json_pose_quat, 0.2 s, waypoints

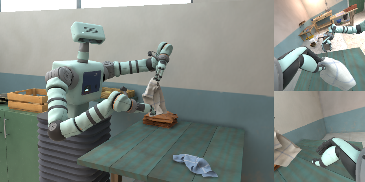R 509 -144 1029, -13 87 -48, 99 15 0, 23, tips 13 21 105, 18 57 106, 3 57 105. L 485 39 1164, -26 -17 -95, -52 85 -1, 0, tips 12 -30 105, 18 -41 105, 3 -39 105. Base. Camera 926 -1256 1324, -39 91 -16, 92 40 3
{"right": {"position": [0.509, -0.144, 1.029], "rotation": [0.386, -0.560, -0.654, -0.332], "gripper": 0.023, "thumb": [0.013, 0.021, 0.105], "index": [0.018, 0.057, 0.106], "middle": [0.003, 0.057, 0.105]}, "left": {"position": [0.485, 0.039, 1.164], "rotation": [0.149, 0.268, -0.951, 0.049], "gripper": 0.000, "thumb": [0.012, -0.030, 0.105], "index": [0.018, -0.041, 0.105], "middle": [0.003, -0.039, 0.105]}, "base": [0.000, 0.000, 0.000]}

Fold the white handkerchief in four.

{"right": {"position": [0.507, -0.141, 1.032], "rotation": [0.386, -0.559, -0.654, -0.332], "thumb": [0.013, 0.021, 0.104], "index": [0.018, 0.056, 0.105], "middle": [0.003, 0.057, 0.106]}, "left": {"position": [0.483, 0.040, 1.163], "rotation": [0.146, 0.203, -0.968, 0.037], "thumb": [0.014, -0.043, 0.101], "index": [0.017, -0.033, 0.101], "middle": [0.004, -0.035, 0.103]}}
